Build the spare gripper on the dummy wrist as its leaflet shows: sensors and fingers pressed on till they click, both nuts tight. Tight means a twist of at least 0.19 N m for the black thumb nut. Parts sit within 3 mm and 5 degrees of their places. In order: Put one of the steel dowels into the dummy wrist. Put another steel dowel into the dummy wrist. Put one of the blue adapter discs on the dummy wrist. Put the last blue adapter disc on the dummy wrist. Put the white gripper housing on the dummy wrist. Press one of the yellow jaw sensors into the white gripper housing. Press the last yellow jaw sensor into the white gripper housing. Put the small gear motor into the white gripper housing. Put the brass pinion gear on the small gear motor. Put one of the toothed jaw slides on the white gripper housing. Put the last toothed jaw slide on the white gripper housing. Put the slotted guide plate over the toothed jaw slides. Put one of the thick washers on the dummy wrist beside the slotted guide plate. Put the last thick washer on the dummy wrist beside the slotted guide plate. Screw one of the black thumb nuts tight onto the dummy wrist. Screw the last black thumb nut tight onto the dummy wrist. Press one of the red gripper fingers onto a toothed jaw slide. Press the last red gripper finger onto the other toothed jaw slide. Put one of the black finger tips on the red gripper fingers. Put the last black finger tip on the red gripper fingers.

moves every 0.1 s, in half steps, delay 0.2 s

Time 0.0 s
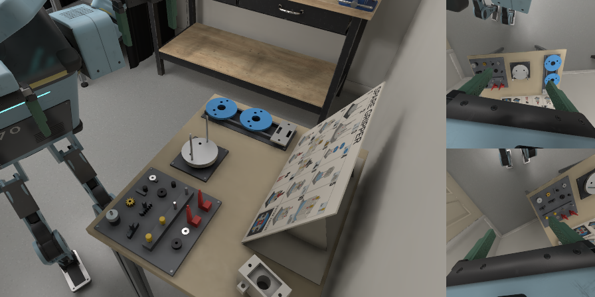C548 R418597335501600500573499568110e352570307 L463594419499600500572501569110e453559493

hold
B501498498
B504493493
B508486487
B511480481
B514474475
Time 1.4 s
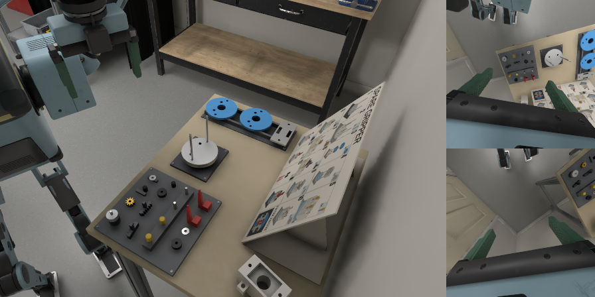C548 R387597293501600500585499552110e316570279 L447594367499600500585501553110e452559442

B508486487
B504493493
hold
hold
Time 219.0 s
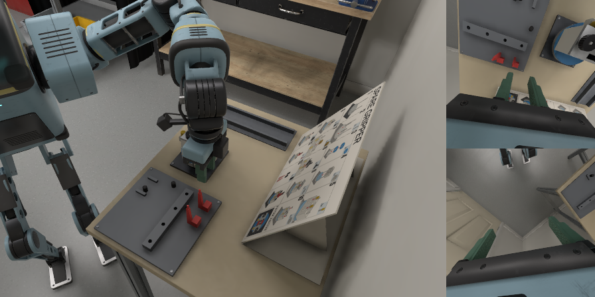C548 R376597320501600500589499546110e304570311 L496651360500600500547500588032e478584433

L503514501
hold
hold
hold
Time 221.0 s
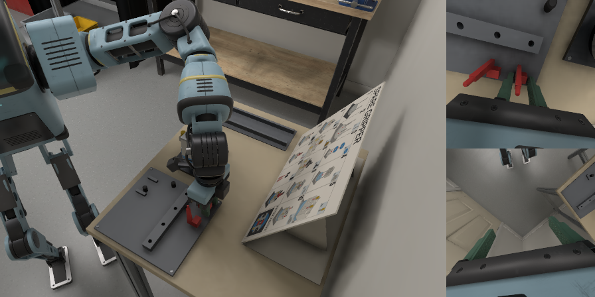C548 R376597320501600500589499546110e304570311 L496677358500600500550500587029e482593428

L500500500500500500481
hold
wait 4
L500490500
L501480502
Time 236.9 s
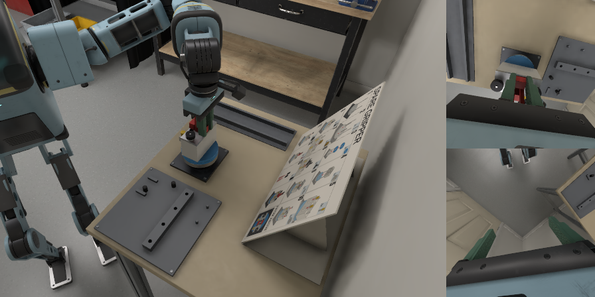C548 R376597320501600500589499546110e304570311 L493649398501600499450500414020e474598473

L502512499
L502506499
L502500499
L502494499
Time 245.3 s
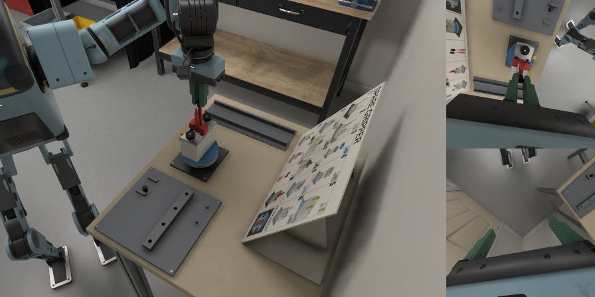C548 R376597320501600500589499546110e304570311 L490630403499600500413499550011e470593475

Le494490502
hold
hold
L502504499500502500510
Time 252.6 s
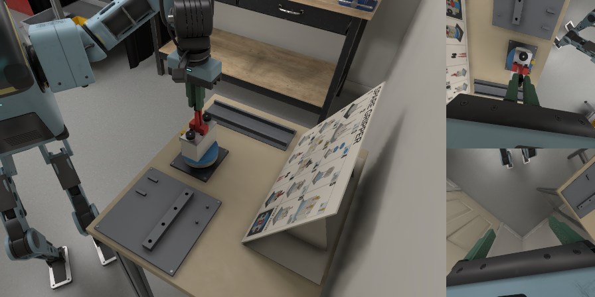C548 R376597320501600500589499546110e304570311 L488629399499600500413499550011e467583473

L500512500
L500512500
L500508500
hold
hold
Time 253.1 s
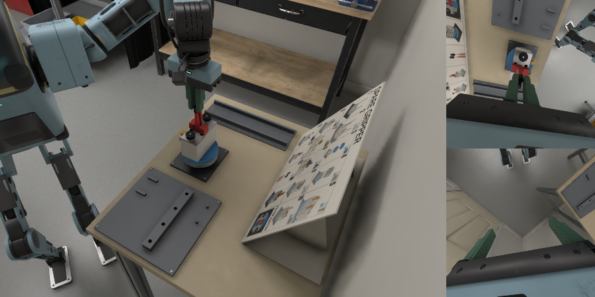C548 R376597320501600500589499546110e304570311 L488631399499600500413499550011e468584473

hold
L502504499500500500510
L500504500500500500508
hold
hold
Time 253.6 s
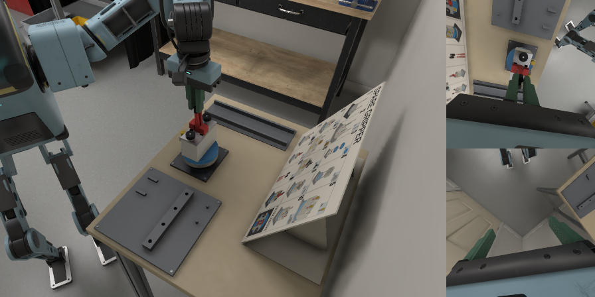C548 R376597320501600500589499546110e304570311 L488631399499600500413499550019e468584473

hold
hold
L502488499
L502474499
L501454502
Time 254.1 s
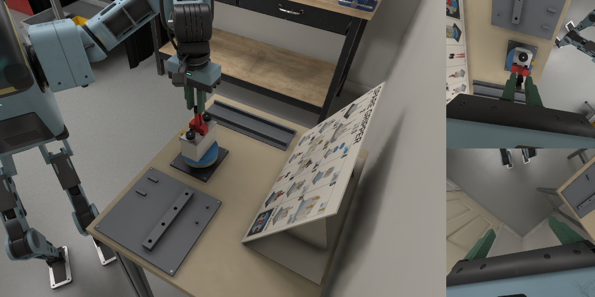C548 R376597320501600500589499546110e304570311 L488630399499600500413499550019e468584473

L499440503
L500436500
L499442498
L500460500
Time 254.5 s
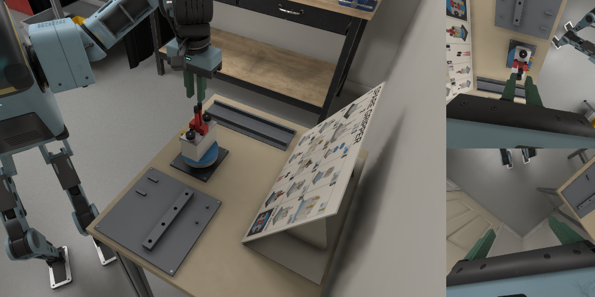C548 R376597320501600500589499546110e304570311 L488619399500600500413500549019e465579472

L500476500
L500490500
L500496500
hold
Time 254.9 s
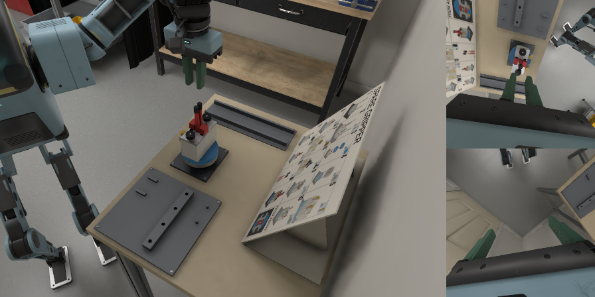C548 R376597320501600500589499546110e304570311 L488612399499600500413500550019e464575470

hold
hold
hold
hold
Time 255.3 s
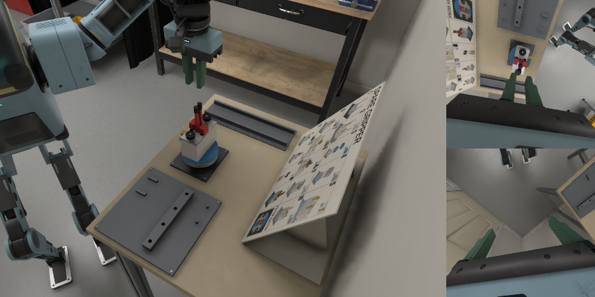C548 R376597320501600500589499546110e304570311 L488612399499600500413500550019e464575470

hold
hold
hold
hold
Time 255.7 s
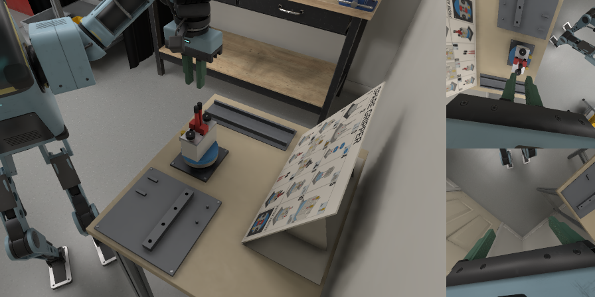C548 R376597320501600500589499546110e304570311 L488612399499600500413500550019e464575470

done
